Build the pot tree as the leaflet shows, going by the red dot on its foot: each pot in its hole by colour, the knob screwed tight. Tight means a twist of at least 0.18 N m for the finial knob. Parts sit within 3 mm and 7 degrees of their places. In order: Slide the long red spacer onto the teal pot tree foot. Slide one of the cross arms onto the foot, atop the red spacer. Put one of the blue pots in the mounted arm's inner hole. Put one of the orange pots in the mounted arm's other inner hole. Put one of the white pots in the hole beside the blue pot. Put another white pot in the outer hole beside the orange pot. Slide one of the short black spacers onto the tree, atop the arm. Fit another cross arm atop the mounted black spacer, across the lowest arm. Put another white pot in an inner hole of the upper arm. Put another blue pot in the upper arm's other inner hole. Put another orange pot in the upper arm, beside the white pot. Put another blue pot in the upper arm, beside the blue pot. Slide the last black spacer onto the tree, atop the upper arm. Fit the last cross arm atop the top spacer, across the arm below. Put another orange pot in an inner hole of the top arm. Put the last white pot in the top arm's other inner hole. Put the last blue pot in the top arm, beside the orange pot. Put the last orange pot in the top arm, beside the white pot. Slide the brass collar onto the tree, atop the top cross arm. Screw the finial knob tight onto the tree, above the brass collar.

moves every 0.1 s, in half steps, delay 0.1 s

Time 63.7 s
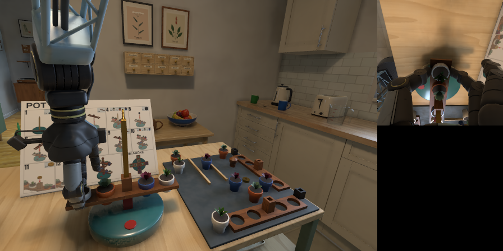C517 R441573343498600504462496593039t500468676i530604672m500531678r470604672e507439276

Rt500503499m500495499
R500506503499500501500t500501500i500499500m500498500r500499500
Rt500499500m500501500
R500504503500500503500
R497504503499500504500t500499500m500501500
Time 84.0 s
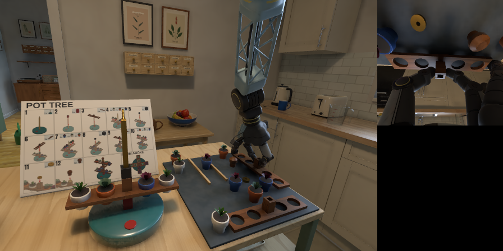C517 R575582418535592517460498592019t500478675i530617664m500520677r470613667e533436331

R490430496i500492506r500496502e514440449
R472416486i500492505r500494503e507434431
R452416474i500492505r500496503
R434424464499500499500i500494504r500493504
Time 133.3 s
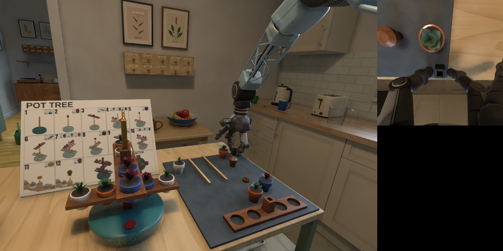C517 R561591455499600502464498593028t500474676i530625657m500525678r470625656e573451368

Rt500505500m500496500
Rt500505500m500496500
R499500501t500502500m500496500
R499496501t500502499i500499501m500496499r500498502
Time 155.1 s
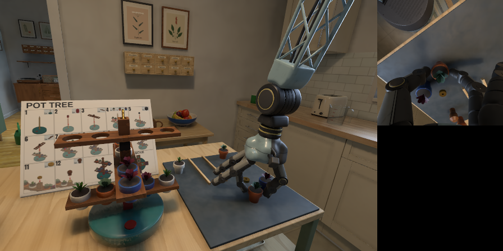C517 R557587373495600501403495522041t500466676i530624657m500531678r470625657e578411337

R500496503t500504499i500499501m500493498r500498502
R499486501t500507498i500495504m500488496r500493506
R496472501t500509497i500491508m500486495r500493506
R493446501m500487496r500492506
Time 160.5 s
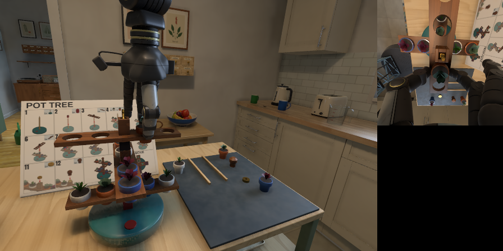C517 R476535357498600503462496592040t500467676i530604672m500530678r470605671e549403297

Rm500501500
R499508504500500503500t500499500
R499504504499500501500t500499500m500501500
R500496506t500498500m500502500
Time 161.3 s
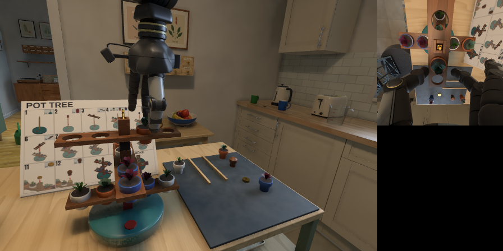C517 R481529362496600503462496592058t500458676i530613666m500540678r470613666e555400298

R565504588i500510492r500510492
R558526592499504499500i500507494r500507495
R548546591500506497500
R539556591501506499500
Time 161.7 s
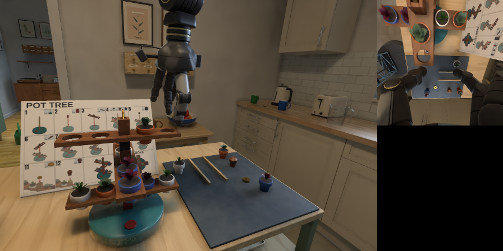C517 R494532380497600503465497594063t500456676i530623658m500542678r470625657e557402307

R526562592501504499500
R514564593501504499500i500501499
R500572591501506499500
R490578583501506499500r500500499
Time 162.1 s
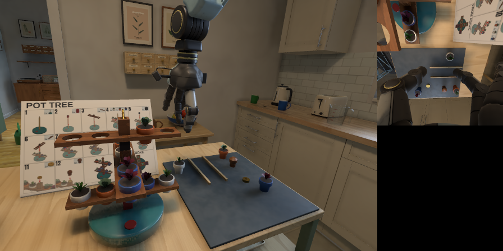C517 R498545399498600503468497595063t500456676i530624657m500542678r470624657e551413321

R486588565501504499500
R487598547503504500500r500501499
R491596525
R494584511r500503497
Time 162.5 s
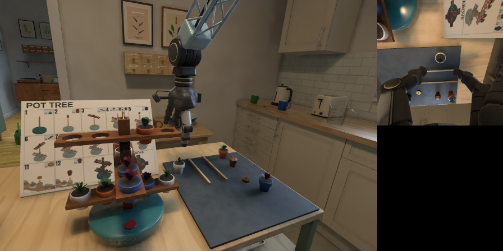C517 R496564409499600503471497596063t500456676i530625657m500542678r470621660e544427332

R497564503r500504496
R497548500
R499530501r500503497
R499518501
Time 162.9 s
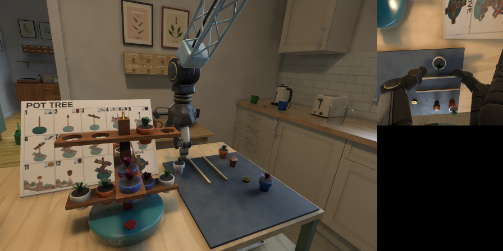C517 R496574409499600504471496596063t500456676i530625657m500542678r470621660e542432335

R499510501
Rr500503497
R497504503
Rr500503497
R499504504r500503497
Rr500506495
R499508504t500501500m500498500
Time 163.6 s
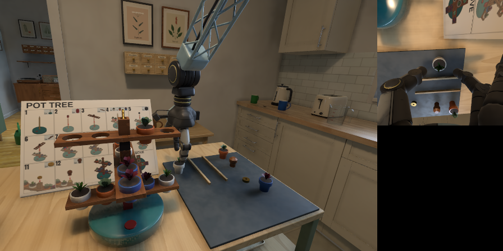C517 R496575409499600504471496596063t500456676i530625657m500542678r470618663e542432335

R499526501t500505500m500495500
R499548501
R499554501t500505500m500495500
R497546503t500505500m500495500
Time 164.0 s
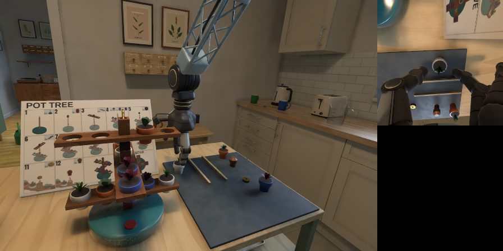C517 R496582409499600504471496596055t500460676i530625657m500538678r470624657e540436337

R497532503t500505500m500495500
R497520503t500505500m500495500
R499510501t500505500m500495500
Rt500505500m500495500
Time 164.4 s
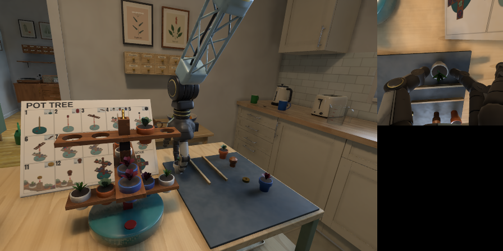C517 R496586409499600504471496596044t500465676i530625657m500532678r470624657e539439339

R499504501t500505500m500495500
Rt500501500m500499500
R497502503t500503499i500498502m500494498r500499501
R497498503t500506498i500494505m500489496r500495504
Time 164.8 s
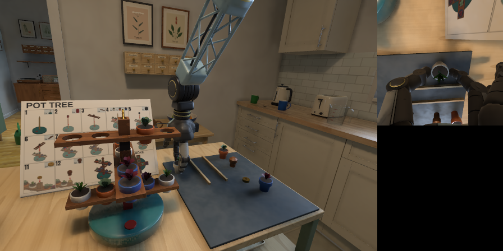C517 R496586409499600504471496596040t500467676i530624657m500530678r470624657e539439339

R499486501t500508498i500493506m500486496r500491507
R500472503i500492506r500492507
R499450501t500509498i500492506r500492506
R497428503i500492506r500492506
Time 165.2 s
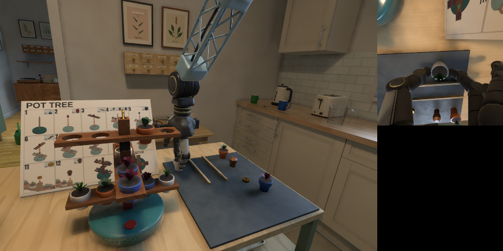C517 R496578409499600504471496596038t500467676i530614665m500529678r470614666e541435337

R494410497500502500500i500492505r500492505
R492400491i500492505r500492505
R482402479499502499500i500492505r500493504
R470408465499502499500i500492505r500492504
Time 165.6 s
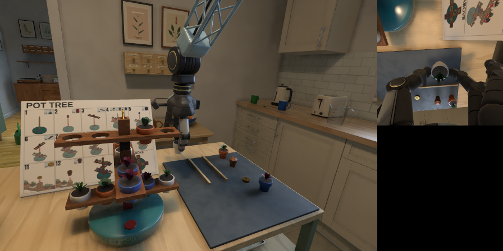C517 R495560407498600504472496596038t500467676i530606670m500529678r470606671e545424329

R461416449499502499500i500492505
R456422442499504499500i500492504r500494503
R455428438r500494503
R454432436499502499500
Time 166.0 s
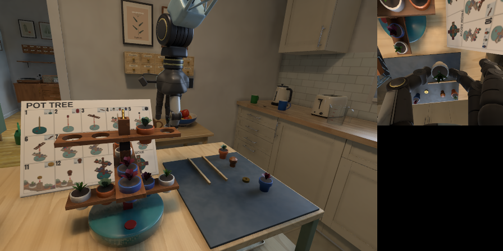C517 R486542395499600504474496596038t500467676i530597676m500529678r470598675e546414317

R454430436499502499500
R452428438499502499500
R452428438499502499500
R452432435500502500500
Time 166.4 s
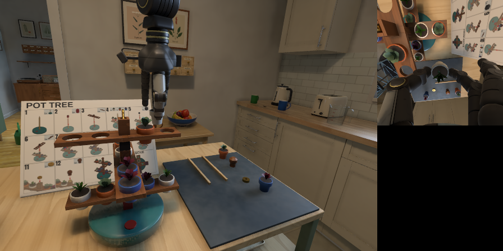C517 R477526381499600504476496597038t500467676i530596676m500529678r470595676e547408306

R451434433500502500500
R448438430497502500500
R444450426497502500500
R442468422499502499500
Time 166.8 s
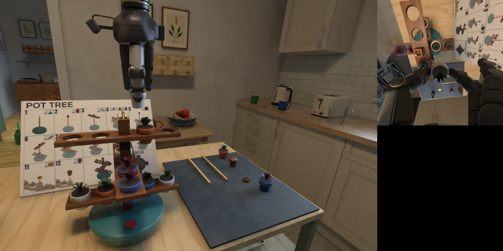C517 R466513366499600504477496597038t500467676i530596676m500529678r470595676e548404297

R441496418499502499500e499484442
R442522422
R456550442500502500500
R473562467
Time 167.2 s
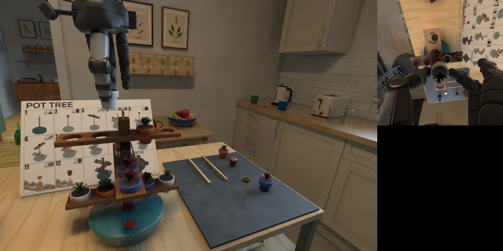C517 R455516350500600504479496598038t500467676i530596676m500529678r470595676e542405290

R487558487499500501500
R494544497
R499530501
R499518501
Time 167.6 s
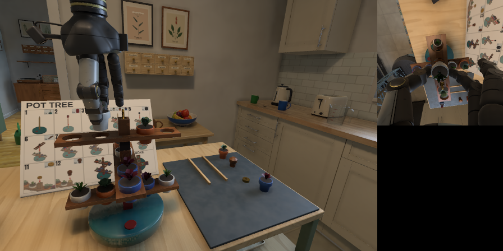C517 R454525348500600503479497598038t500467676i530596676m500529678r470595676e539408291

hold
hold
hold
hold
R496514504
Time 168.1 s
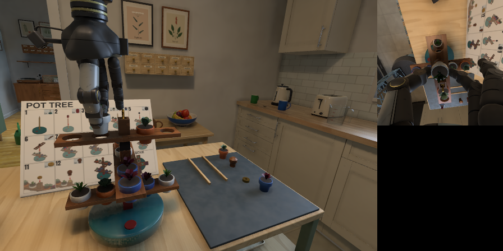C517 R454526348499600503479496598038t500467676i530596676m500529678r470595676e539408291

R496526504t500507499i500499500m500490498
R496536504497500500500t500506498m500492498
R497536503t500505498
R499528504i500502499m500493498r500501499
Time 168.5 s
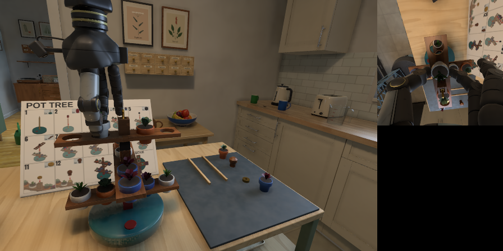C517 R453532348499600502479498598039t500467676i530595676m500529678r470595676e537410293

R499518501t500504499i500503499r500503498
R499512501i500504498r500504498
R499510501i500505498m500494499r500505498
Rr500505498
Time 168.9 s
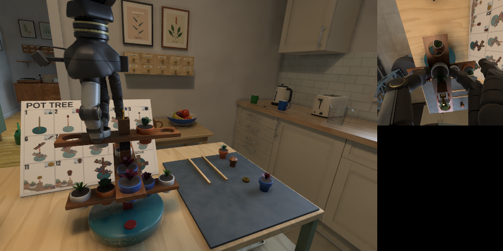C517 R453534348499600502479498598039t500467675i530599674m500529678r470599674e536411293

Rt500504499i500505498r500504498
Ri500503498r500503498
Ri500503498r500503498
R499506504t500503500i500501499m500496499r500502499
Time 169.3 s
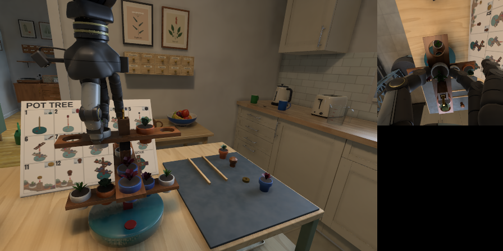C517 R453534348499600502479497598039t500467675i530603672m500530678r470603672e536411293

R499506504501500501500t500501500i500500501m500499500r500499500
R499504504500500503500t500499500i500499501m500501500r500498501
R499504501
R499504501497500503500t500499500m500501500
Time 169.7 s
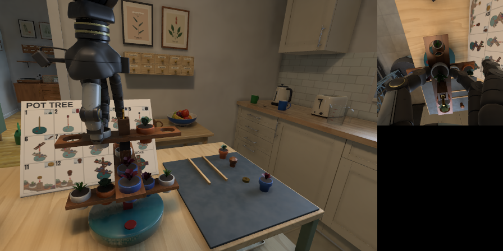C517 R453535348498600503479497598042t500466676i530603673m500531678r470602672e537410293

R499500501t500499500m500501500
R500492503t500497500m500503500
R507476507t500493500i500507496m500508500r500507496
R523460511t500490500i500514491m500510500r500513492
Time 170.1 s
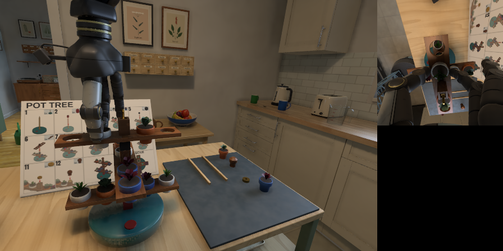C517 R454531348497600502479497598051t500462676i530606671m500536678r470605671e538409293

R552456521i500515490m500509500r500515490
R579460531501498499500i500513490m500505500r500513490
R595474536i500509492r500511492
R599488537501496499500i500506495
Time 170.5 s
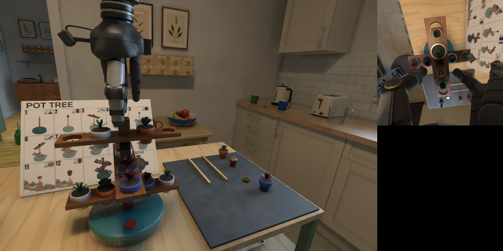C517 R469523353497600503478497597063t500456676i530620661m500542678r470620660e550401292

R600504539i500504496r500504497
R600514539500498497500
R599522537499498496500
R597530536500496497500i500505496
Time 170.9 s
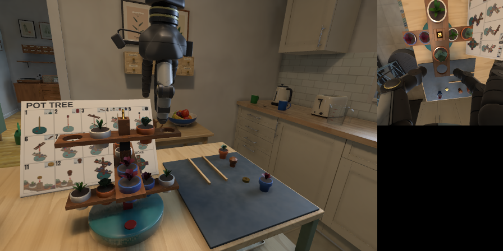C517 R490525360497600503476496597063t500456676i530620661m500542678r470623658e560396293

R596538534500496497500i500505496r500502498
R595542536
R592546536500498497500
R592550536501496499500
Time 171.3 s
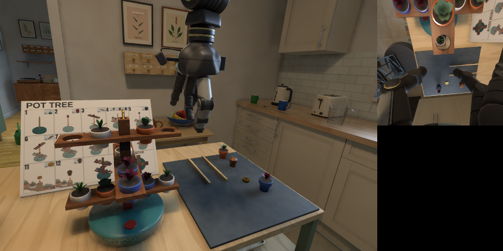C517 R511533367498600503473497596064t500456676i530624657m500542678r470623659e566394297

R590550534501496499500
R590550534
R590552534500498497500
R590554534
